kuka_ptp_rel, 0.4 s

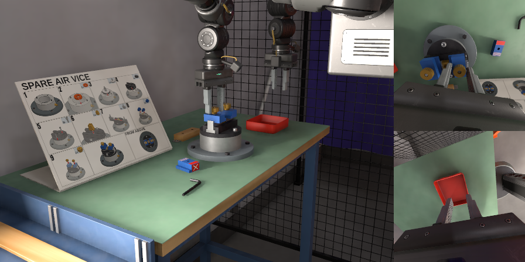R joints 106 50 -121 121 -69 0 75, 437 -342 161, 0 0 -100, -99 12 0, 32. L joints 98 3 -112 93 -68 7 -24, 500 35 147, -1 -1 -100, 39 92 -1, 35. Torso joints 837. Base. Camera -113 1111 427, 51 -81 -27, -85 -53 -2

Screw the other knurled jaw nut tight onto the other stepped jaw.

R: PTP_REL {A1 -0.08, A2 -0.07, A3 -0.01, A4 -0.05, A5 0.04, A6 -0.05, A7 0.02}
L: PTP_REL {A1 -0.48, A2 0.04, A3 0.73, A4 -0.07, A5 -0.82, A6 -0.72, A7 45.29}
